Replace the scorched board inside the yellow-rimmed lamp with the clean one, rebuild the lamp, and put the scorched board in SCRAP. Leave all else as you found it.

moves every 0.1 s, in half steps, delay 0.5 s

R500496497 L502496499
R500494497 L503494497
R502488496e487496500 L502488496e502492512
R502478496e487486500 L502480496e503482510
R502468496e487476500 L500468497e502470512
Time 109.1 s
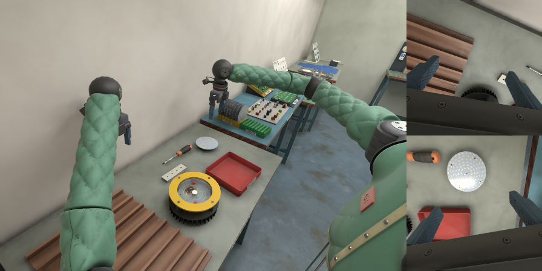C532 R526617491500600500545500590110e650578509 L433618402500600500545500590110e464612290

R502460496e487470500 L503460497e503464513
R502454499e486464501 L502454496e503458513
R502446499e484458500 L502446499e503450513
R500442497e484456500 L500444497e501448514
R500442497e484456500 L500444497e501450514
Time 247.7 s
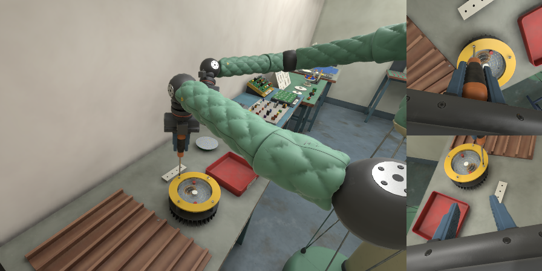C532 R506601451490571430401500514050e625556549 L489611404500600500600500493027e567549302

L504498499500528500500
hold
hold
L500502497
L500506497
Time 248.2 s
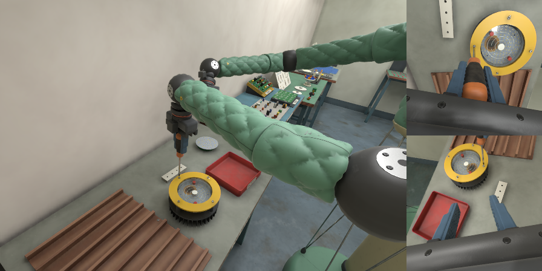C532 R506601451490571430401500514050e625556549 L489611404500600499560499420027e565545302

L503508497500496500500e498504523
L503508497501490502500
L502502499501480502500
L502502499500464500500
L502502499500434500500
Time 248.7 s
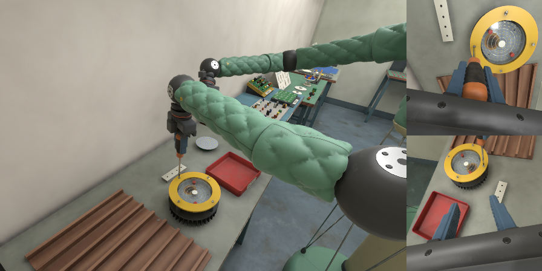C532 R506601451490571430401500514050e625556549 L489612404500600499556499417027e565545302

L503502497501408502500
L502502496501394502500e505524519
L502502496503390500500
L503502497501390502500
L503502497500392500500e505524525
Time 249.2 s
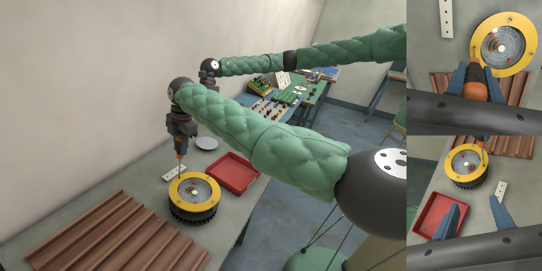C532 R507601451490571430401500514050e625556549 L489613404500600499571499430027e565546302

L503502497500390500500
L503502497500390500500
L503502497501392502500
L502502496503390500500e507528525
L503502497503390500500
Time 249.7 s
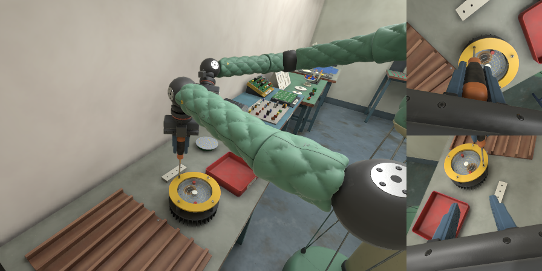C532 R506601451490571430401500514050e624557549 L489613404500600500597500526027e567552303

L503502497500390500500
L503502497500392500500
L503502497500390500500e508526529
L503502497500390500500
L503502497500390500500
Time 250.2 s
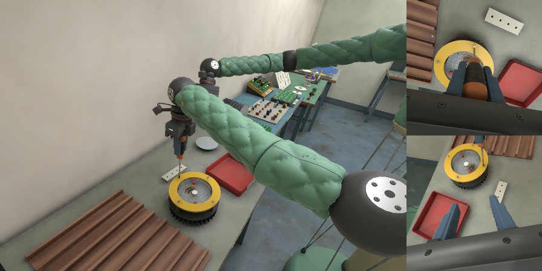C532 R506601451490571430401500514050e624556549 L489613403500600500533500595027e570558304

L503502497501392502500e511530532
L503502497501392502500
L503502497500392500500
L503502497500392500500e512530537
L503502497503390500500
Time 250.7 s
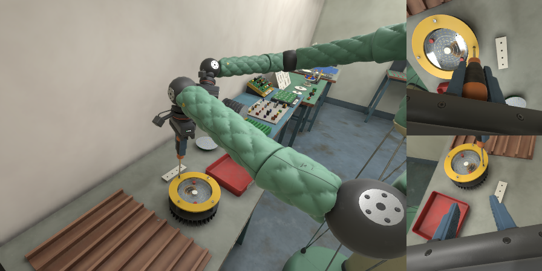C532 R506601451490571430401500514050e624556549 L489613404500600499440500580027e573566308

L503502497503396500500
L503502497500416500500e508518535
L503502497500438500500
L503502497502452499500
L502500499500456500500e524542561
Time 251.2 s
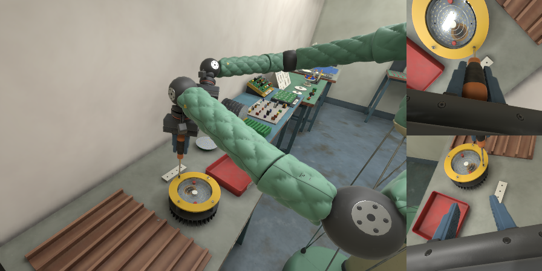C532 R506601451490571430401500514050e624557549 L489613404500600500400500495027e577574312

L502498499500460500500e545570597
L504490499e534550580
L504484499501506502500
L503484497502552499500
L502490496500588500500
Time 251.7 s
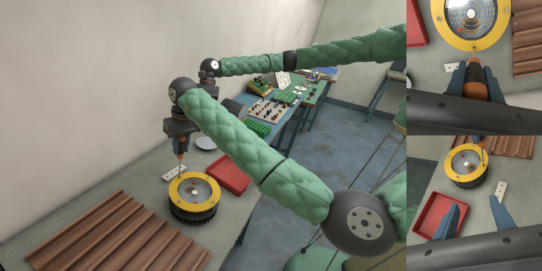C532 R506601451490571430401500514050e624557549 L489613403500600500419500442027e580581318

L502494496500606500500e471456477
L502496496502608499500
L503496497502610499500
L502496499502610499500e473458486
L502494499500608500500
